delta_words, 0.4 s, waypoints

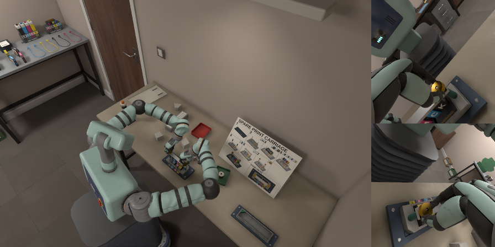R -20 1215 773, 1 100 0, -99 1 15, 8, tips 13 24 104, 13 53 105, 5 37 52. L -114 1215 859, 0 100 0, 76 1 65, 9, tips 14 -25 104, 12 -56 105, 5 -37 53. Base. Camera 1314, -1 74 67, 100 1 0

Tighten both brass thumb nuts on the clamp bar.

R up 1 close 8t511533483i506472486m500500500 L up 1 cw 1 close 9t495472487i506534481m500500500 B500500500
